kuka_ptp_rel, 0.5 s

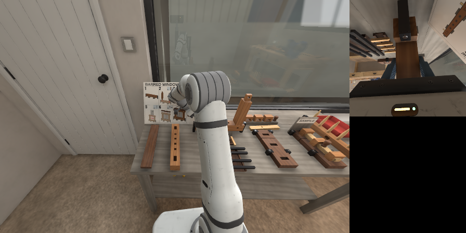R joints -8 29 96 -48 77 126, 591 -87 888, -8 -74 -66, 99 -11 0, 50. Torso joints 319. Base. Camera 10 142 1363, 78 -8 -62, -10 -100 0

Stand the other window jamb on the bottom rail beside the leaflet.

PTP_REL {A1 0.06, A2 -0.07, A3 -0.03, A4 -0.35, A5 -0.07, A6 0.05}
GRIP(67.7)
